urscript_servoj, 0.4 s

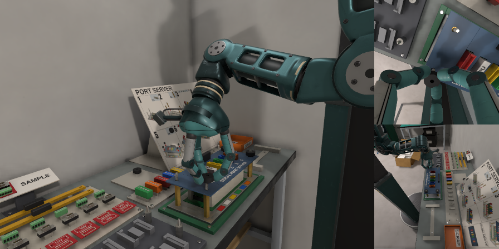R joints 68 -16 120 40 -105 94, 212 -155 107, -2 -1 -100, -89 -46 2, 18, tips 0 -20 152, 9 5 148, -19 11 152. Torso joints 813. Base. Camera 415 270 320, -35 -91 -22, -93 37 -3
servoj([1.1954, -0.2842, 2.0994, 0.7032, -1.8299, 1.6467])
rq_move(224)
set_thumb([0.000, -0.020, 0.152])
set_index([0.009, 0.005, 0.148])
set_middle([-0.019, 0.011, 0.152])
set_torso([0.813])
set_base([0.000, 0.000, 0.0000])

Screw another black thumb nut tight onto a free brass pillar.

servoj([1.1900, -0.2796, 2.0988, 0.7019, -1.8288, 1.6536])
rq_move(250)
set_thumb([-0.001, -0.006, 0.145])
set_index([0.007, 0.005, 0.147])
set_middle([-0.007, -0.004, 0.144])
set_base([0.000, 0.000, -0.0003])
